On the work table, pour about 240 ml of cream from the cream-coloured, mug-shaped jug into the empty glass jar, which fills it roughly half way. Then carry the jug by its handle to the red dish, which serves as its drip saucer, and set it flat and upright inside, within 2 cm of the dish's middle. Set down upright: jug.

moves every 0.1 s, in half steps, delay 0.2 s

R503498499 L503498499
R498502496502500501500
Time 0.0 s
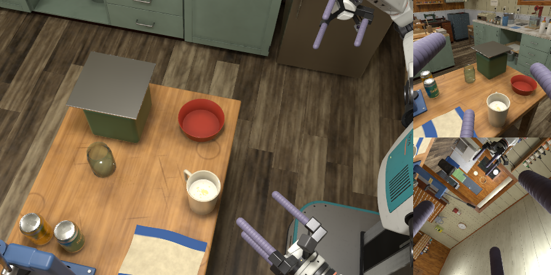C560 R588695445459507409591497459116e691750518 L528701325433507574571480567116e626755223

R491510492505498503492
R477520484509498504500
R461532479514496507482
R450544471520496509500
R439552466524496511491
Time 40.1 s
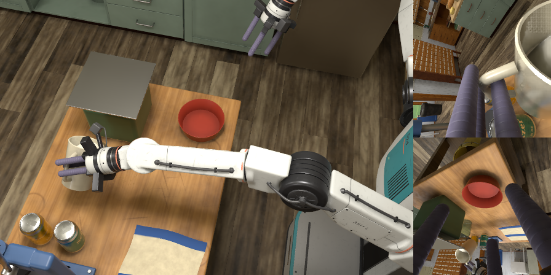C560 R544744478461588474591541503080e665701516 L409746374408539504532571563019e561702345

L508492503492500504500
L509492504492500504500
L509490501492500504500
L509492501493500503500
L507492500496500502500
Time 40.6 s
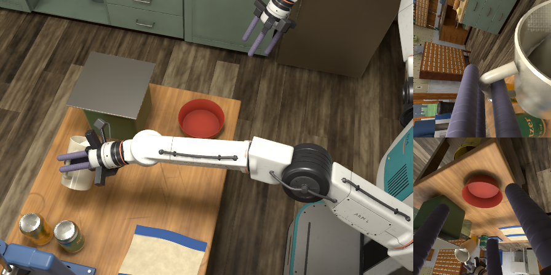C560 R544744478461588474591541503080e665701516 L409745376406534500529579555019e564704351

L506492499496500502500
L506494499496500502500
L508494498496500502500
L508496498496500502500
L507494497496500502500
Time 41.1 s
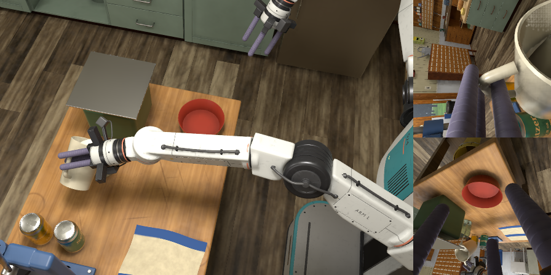C560 R544744478461588474591541503080e665701516 L410744377405532498527583549019e564705354

L507494500496500502500
L507494500496500502500
L507494500496500502500
L506492499498500503500
L506492499498500503500
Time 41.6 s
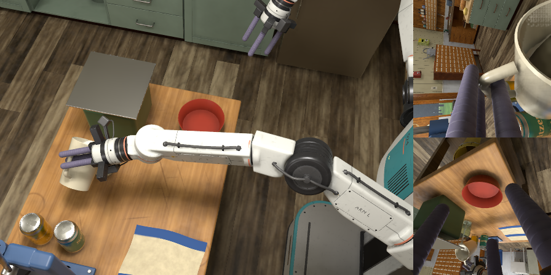C560 R544744478461588474591541503080e665701516 L410744378405530496525586545019e565706356

L507494500495500504500
L509492501495500504500
L507492500496500502500
L507492500496500502500
L508494498496500502500
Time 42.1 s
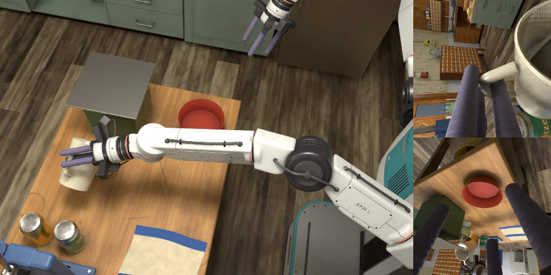C560 R544744478461588474591541503080e665701516 L410744379404527495523588541019e566707359

L507494500496500502500
L506492502496500502500
L506492502496500502500e493508493
L507494500496500502500e493506493
L507494500496500502500e494508494
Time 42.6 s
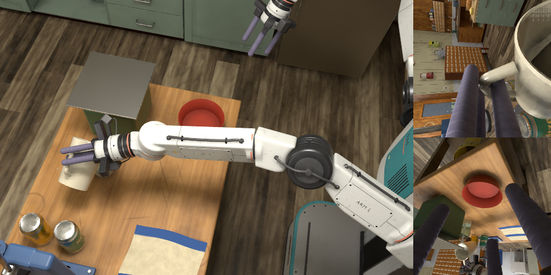C560 R544744478461588474591541503080e665701516 L411743380403525493521590537019e567708360

L509494501496502502500e493506496
L509492501496502502500e493506496
L509492501496500502500e495508497
L508492503496500502500e492510497
L506492502495500504500e492510494
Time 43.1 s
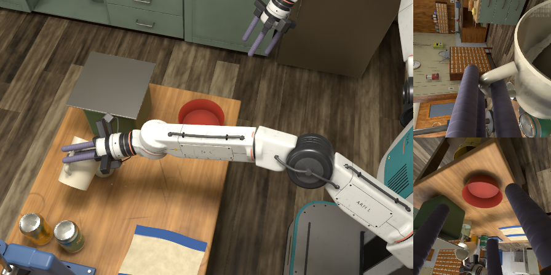C560 R544744478461588474591541503080e665701516 L411742381403523493520592532018e567707360

L507494500496500502500
L507494497497500501500
L506494499497500501500
L506494499498500503500e491510492
Le490508490
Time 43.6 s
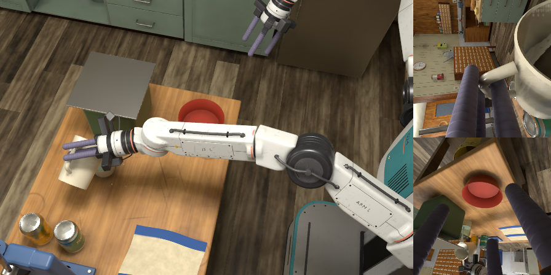C560 R544744478461588474591541503080e665701516 L412742382403521492518594529018e567707360

hold
L507496497
Le490504486
L504496493503500499500
L502500487509500497500
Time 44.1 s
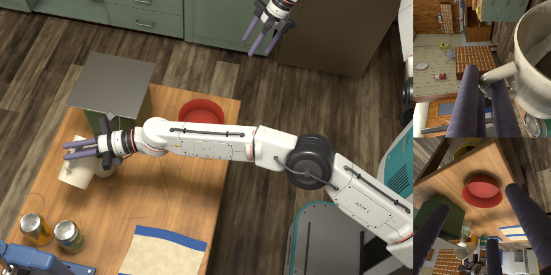C560 R544744478461588474591541503080e665701516 L412742382402520491517595527018e567707360

L500504483513500495500
L499506477517500492500
L495508472523500491500
L494512469526502491500
L494512469527502489500
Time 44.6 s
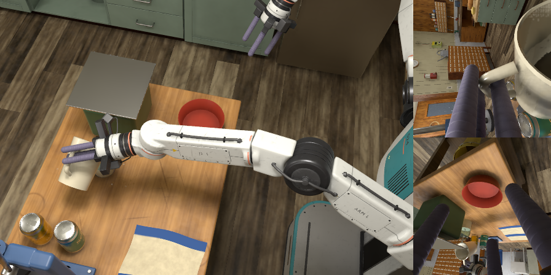C560 R544744478461588474591541503080e665701516 L411743379403525493521591536018e565705355

L496510473526500491500
L497506476522500493500
L501504484516500494500
L503500488511500495500
hold
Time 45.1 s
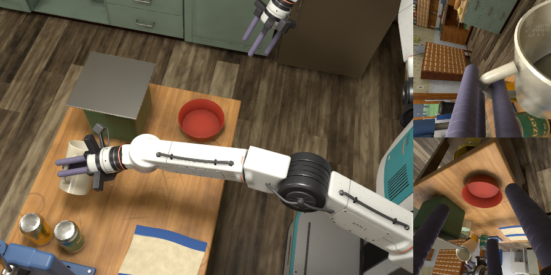C560 R544744478461588474591541503080e665701516 L408747373406534500529579554018e560703344

hold
L506496499502500501500
hold
hold
hold
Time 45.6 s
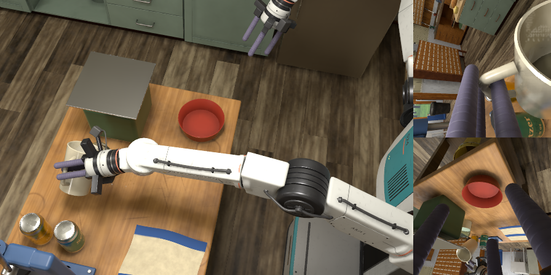C560 R544744478461588474591541503080e665701516 L407748372407537502531575559018e559703341

hold
L508496496
hold
hold
hold
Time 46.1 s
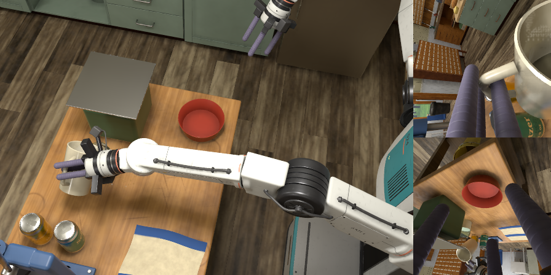C560 R544744478461588474591541503080e665701516 L407748372407537502531575559018e560703341

L510490500504502498500
L515482506508502498500
L522470510512504496500
L529462517516508494500
L536450522523510491500
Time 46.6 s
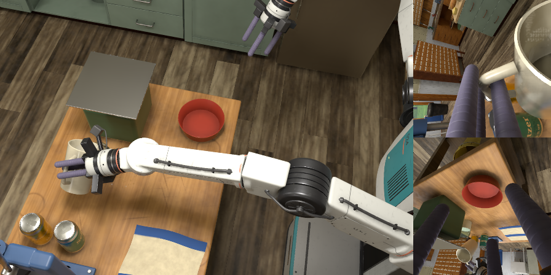C560 R544744478461588474591541503080e665701516 L408746372407537504532573561018e560701340

L543448529525512488500
L547448534528514487500
L547452537529516486500
L548456540528516483500
L548460540530516481500
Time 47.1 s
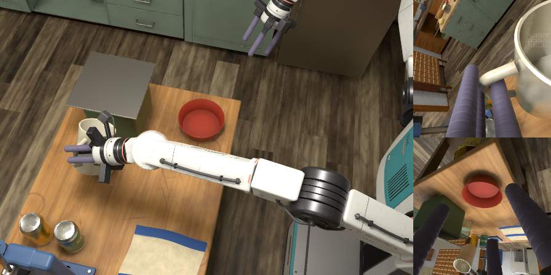C560 R545744478461588474591541503080e665701516 L418735380412543520544556570018e563688328

L550464541530516481500
L550470541530516481500
L551478542528516480500
L553488543526516479500
L555500547525516481500
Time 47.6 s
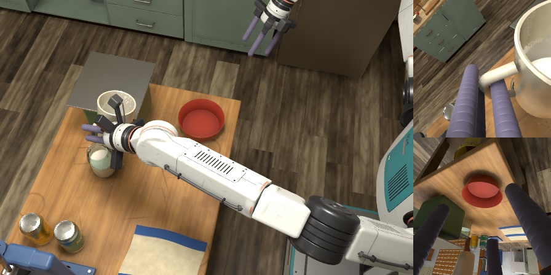C560 R544744478461588474591541503080e665701516 L430726392425549544562529573018e562687311

L557508548521518483500e486526481
L562516554516520487500
L566524557511520491500
L567536558507520493500
L568542556505520496500
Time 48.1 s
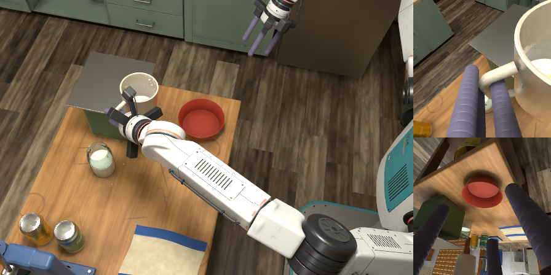C560 R544744478461588474591541503080e665701516 L445727406442550564576505565018e560691303

L567552555502520497500
L563556553502520497500
L562562552502518497500
L560564550504518498500
L562564552504518498500
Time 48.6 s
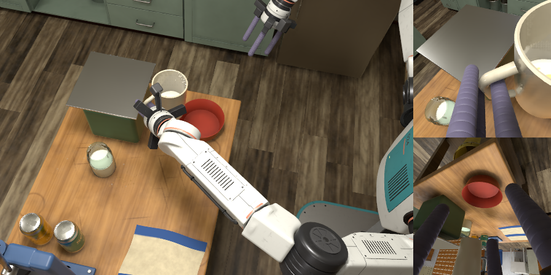C560 R545744478461588474591541503080e665701516 L462740422456550575587502550018e557698302

L560564548501518498500e483544518
L559560545501518498500
L556556543501516498500
L545548533501512498500
L537536527502510497500
